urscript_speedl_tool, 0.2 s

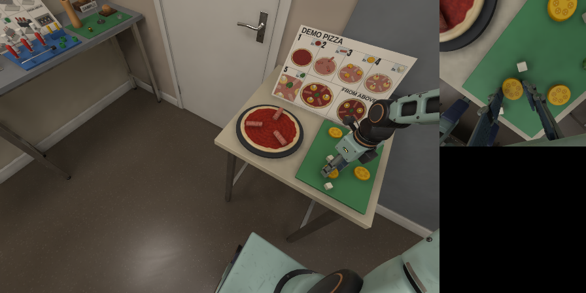R 399 631 325, -1 100 0, 93 1 37, 49. Base. Camera 673, 0 83 55, 100 0 0

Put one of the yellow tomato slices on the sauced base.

speedl(in_tool([0.000, 0.000, -0.084, 0.00, 0.00, 0.00]), a=5)
rq_move(167)
set_base([0.000, 0.000, 0.00])
